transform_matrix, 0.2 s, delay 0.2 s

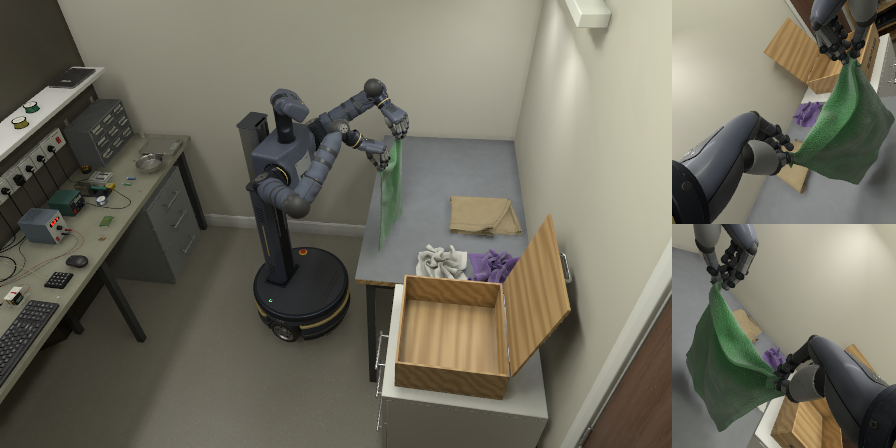R 515 -103 417, 24 0 -97, 85 47 21, 1, tips 15 37 125, 22 52 126, 8 55 127, -13 47 121, -27 49 110. L 515 104 417, 24 0 -97, -86 47 -21, 0, tips 15 -42 124, 23 -56 126, 3 -52 126, -13 -47 122, -28 -49 110. Base. Camera 1055 -1556 1517, -34 66 -67, 91 41 -7
right matrix: -0.460 0.854 0.243 0.515 0.881 0.474 0.000 -0.103 -0.115 0.214 -0.970 0.417; gripper: 0.001; thumb: 0.015 0.037 0.125; index: 0.022 0.052 0.126; middle: 0.008 0.055 0.127; ring: -0.013 0.047 0.121; little: -0.027 0.049 0.110
left matrix: -0.454 -0.857 0.243 0.515 -0.883 0.469 0.004 0.104 -0.117 -0.213 -0.970 0.417; gripper: 0.000; thumb: 0.015 -0.042 0.124; index: 0.023 -0.056 0.126; middle: 0.003 -0.052 0.126; ring: -0.013 -0.047 0.122; little: -0.028 -0.049 0.110
base: 0.000 0.000 0.000

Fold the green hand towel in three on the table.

right matrix: -0.459 0.854 0.243 0.515 0.880 0.474 -0.003 -0.100 -0.118 0.212 -0.970 0.418; gripper: 0.000; thumb: 0.021 0.078 0.103; index: 0.018 0.026 0.114; middle: 0.005 0.041 0.120
left matrix: -0.454 -0.857 0.244 0.514 -0.884 0.468 0.001 0.107 -0.115 -0.215 -0.970 0.418; thumb: 0.021 -0.080 0.103; index: 0.019 -0.035 0.116; middle: 0.005 -0.038 0.119; ring: -0.013 -0.048 0.122
base: 0.000 0.000 0.186
